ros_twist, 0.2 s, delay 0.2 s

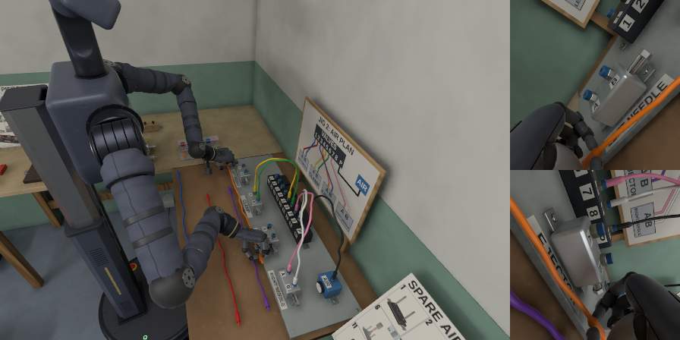R 388 -376 28, 6 -62 -79, 96 -18 22, 1, tips 18 34 107, 19 56 109, 6 44 68, -10 41 60, -22 41 55. L 478 127 31, 26 30 -92, -96 18 -21, 1, tips 18 -34 106, 19 -57 108, 6 -44 68, -10 -41 60, -21 -41 54. Base. Camera 97 -815 843, 38 68 -63, 89 -46 4

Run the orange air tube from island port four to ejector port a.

right_twist: {linear: {x: 0.006, y: 0.033, z: -0.040}, angular: {x: 0.06, y: -0.01, z: 0.01}}
right_gripper: {position: 0.000}
right_thumb: {thumb_x: -0.003, thumb_y: 0.005, thumb_z: -0.005}
right_index: {index_x: 0.000, index_y: 0.000, index_z: 0.000}
right_middle: {middle_x: 0.000, middle_y: 0.000, middle_z: -0.005}
right_ring: {ring_x: 0.000, ring_y: 0.005, ring_z: -0.009}
right_little: {little_x: -0.002, little_y: 0.004, little_z: -0.008}
left_twist: {linear: {x: 0.031, y: 0.030, z: -0.062}, angular: {x: 0.00, y: 0.00, z: 0.00}}
left_gripper: {position: 0.000}
left_thumb: {thumb_x: 0.000, thumb_y: 0.000, thumb_z: 0.000}
left_index: {index_x: 0.000, index_y: 0.000, index_z: 0.000}
left_middle: {middle_x: 0.000, middle_y: 0.000, middle_z: 0.000}
left_ring: {ring_x: 0.000, ring_y: 0.000, ring_z: 0.000}
left_little: {little_x: 0.000, little_y: 0.000, little_z: 0.000}
cmd_vel: {linear: {x: 0.000, y: 0.000}, angular: {z: 0.00}}
